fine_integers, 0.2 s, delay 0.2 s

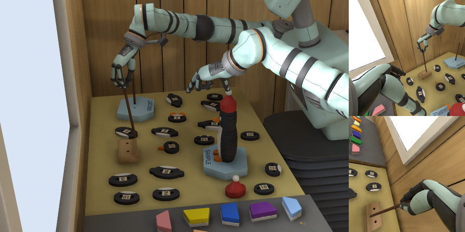R 681 89 238, 0 -1 -100, 79 62 0, 0, tips 13 34 103, 17 42 104, 4 47 106. L 465 270 291, 0 -50 -86, -100 0 0, 61, tips 13 11 103, 13 -89 104, 5 -36 63. Base. Camera 625 1424 805, -6 -89 -45, -100 8 -2
68066,8862,23832,13711,28202,-48,0,1286,3412,10349,1746,4232,10426,356,4695,10599,46477,27015,29065,19213,-19271,5165,6063,1275,1057,10323,1300,-8886,10389,512,-3645,6294,0,0,0

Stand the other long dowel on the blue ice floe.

67539,-2107,23796,15498,27302,-68,0,1354,4035,10124,1774,4000,10312,331,4316,10365,46530,26900,29068,19227,-19277,5142,6105,1267,1029,10332,1361,-8902,10425,503,-3634,6295,0,-9,1
